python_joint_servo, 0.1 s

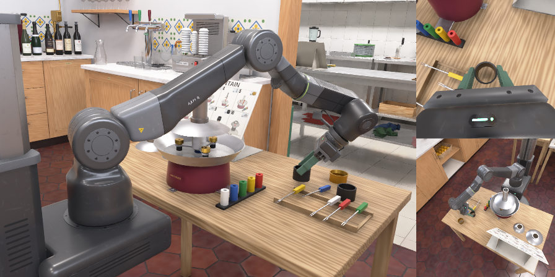R joints 24 70 36 26 103 42, 633 -210 817, -26 58 -77, 92 40 0, 50. Torso joints 399. Base. Camera -366 -697 1219, 72 63 -29, 67 -75 3
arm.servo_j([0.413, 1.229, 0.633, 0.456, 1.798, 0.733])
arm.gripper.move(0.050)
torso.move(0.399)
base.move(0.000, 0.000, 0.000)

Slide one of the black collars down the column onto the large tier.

arm.servo_j([0.408, 1.128, 0.718, 0.481, 1.797, 0.776])
arm.gripper.move(0.041)
